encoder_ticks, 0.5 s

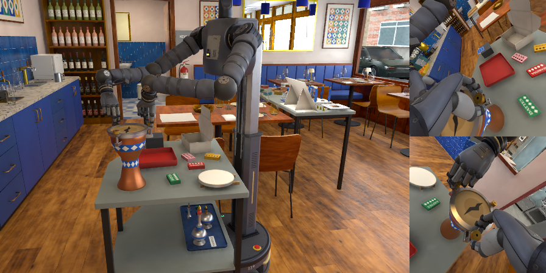R joints 55 9 -43 50 73 -78 -69, 621 -43 295, 0 0 -100, 0 100 0, 19, tips 16 30 124, 24 64 125, 7 64 125, -10 42 56, -22 42 51. L joints 47 33 -59 90 85 -70 -55, 487 77 296, 1 0 -100, 12 99 0, 26, tips 15 -26 124, 24 -67 125, 7 -68 125, -10 -40 66, -21 -39 59. Torso joints 929. Base. Camera 922 1419 666, -45 -84 -30, -88 47 0
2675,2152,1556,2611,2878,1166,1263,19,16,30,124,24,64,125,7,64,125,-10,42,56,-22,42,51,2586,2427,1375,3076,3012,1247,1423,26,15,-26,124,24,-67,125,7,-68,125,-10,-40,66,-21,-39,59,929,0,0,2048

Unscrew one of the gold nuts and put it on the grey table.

2674,2152,1556,2611,2879,1167,1262,4,17,47,118,22,54,122,6,57,123,-11,43,56,-21,41,52,2500,2454,1432,3194,2808,1326,1761,5,18,-54,114,22,-55,121,6,-55,120,-10,-40,63,-20,-40,56,930,0,0,2048
